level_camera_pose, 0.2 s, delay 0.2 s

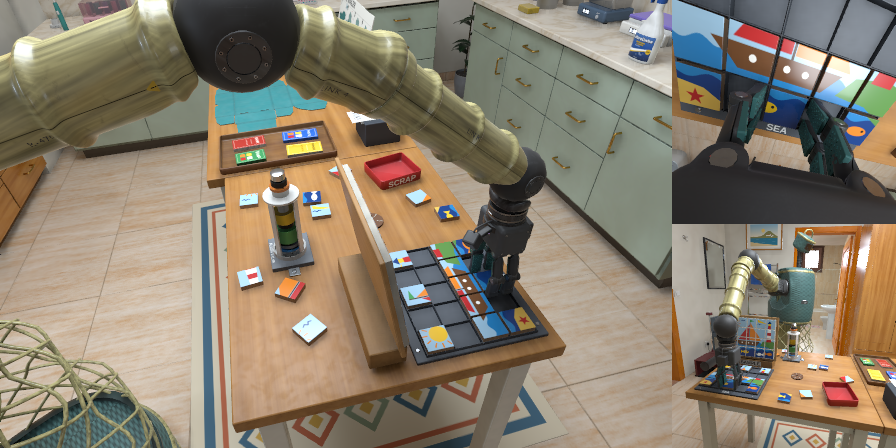R 263 621 583, 0 100 0, -21 0 98, 55. Base. Camera 653, -4 63 77, 100 6 0
R566655396500600500479500598055 B500500500

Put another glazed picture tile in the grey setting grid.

R566650399500600500474500596055
